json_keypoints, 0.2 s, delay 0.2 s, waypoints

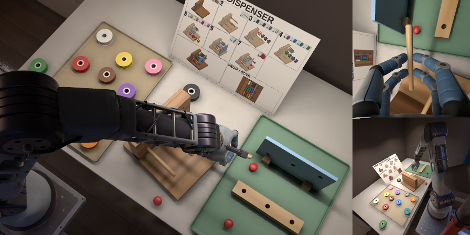R 740 -397 132, 32 -21 -92, -94 -17 -29, 8, tips 18 -13 146, 18 10 146, -18 10 147, -18 -13 146. Base. Camera 413 -458 1124, 30 22 -93, 56 -83 -1
{"arm": {"points": [700.9, -372.6, 243.1, 752.7, -395.0, 136.2, 726.6, -399.8, 128.2], "thumb": [18.4, -13.5, 146.3], "index": [18.4, 10.3, 146.2], "middle": [-18.4, 10.4, 146.5], "ring": [-18.4, -13.4, 146.2]}, "base": [0.0, 0.0, 0.000]}

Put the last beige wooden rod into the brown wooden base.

{"arm": {"points": [718.1, -353.2, 248.9, 753.0, -371.8, 135.1, 733.5, -372.7, 131.0], "thumb": [18.4, -8.9, 144.7], "index": [18.4, 2.6, 143.4], "middle": [-18.4, 2.3, 143.4], "ring": [-18.4, -6.0, 143.6]}, "base": [0.0, 0.6, 0.000]}
